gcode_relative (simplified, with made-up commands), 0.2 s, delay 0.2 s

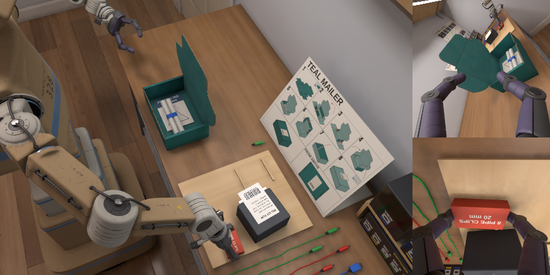R 432 -579 765, 31 -2 -95, 6 100 0, 76, tips 0 -48 146, 0 45 147. L 406 165 941, 32 -94 -14, -59 -8 -80, 51, tips 0 34 146, 0 -33 147. Base. Camera 224 -897 1910, 21 50 -84, 91 -40 -1

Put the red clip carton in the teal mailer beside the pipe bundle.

T1 G91 G1 X-11.4 Y0.4 Z36.3 A0.0 B0.0 C0.0 S61.5
T1 M100 (thumb) 0.0 -1.3 1.0
T1 M100 (index) 0.0 2.1 1.1
T2 G91 G1 X0.5 Y-0.2 Z-0.2
